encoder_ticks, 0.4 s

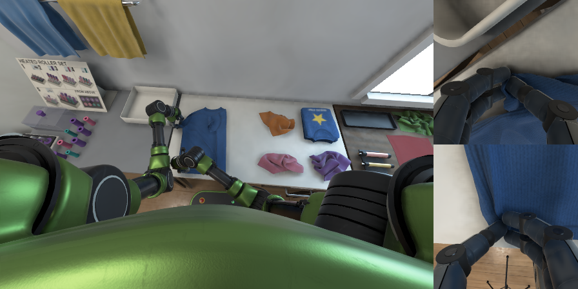R joints -58 1 99 28 -62 141, 287 207 799, 0 12 -99, 4 -99 -12, 0, tips 0 -7 146, 12 5 147, -12 4 146. L joints 13 10 90 32 -77 125, 572 274 800, 0 0 -100, 74 -67 0, 0, tips 0 8 146, 12 -4 147, -12 -4 147. Torso joints 617. Base. Head 3 66. Camera 92 4 1600, 41 2 -91, 5 -100 0
1390,2063,3180,2362,1341,3653,0,0,-7,146,12,5,147,-12,4,146,2192,2167,3076,2414,1170,3468,0,0,8,146,12,-4,147,-12,-4,147,617,0,0,2048,2080,2798

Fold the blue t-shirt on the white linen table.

1411,2029,3222,2423,1379,3610,0,0,21,130,12,-15,136,-12,-14,137,2178,2171,3117,2388,1139,3499,0,0,-19,130,12,17,136,-12,17,136,617,0,0,2048,2080,2798
